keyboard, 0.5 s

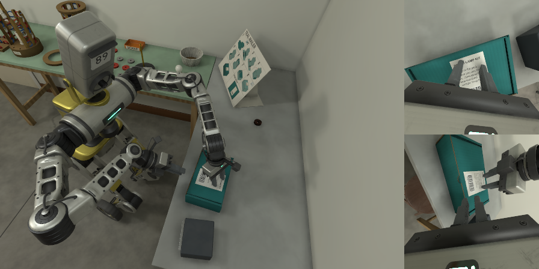R -31 770 411, 82 57 0, 57 -81 -14, 14. L 124 813 399, 18 97 -19, -73 0 -68, 35. Base. Camera 907, 6 79 61, 100 -7 0

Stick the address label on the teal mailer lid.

R> a57 r27 s68 e1 j15 L> a33 f13 w10
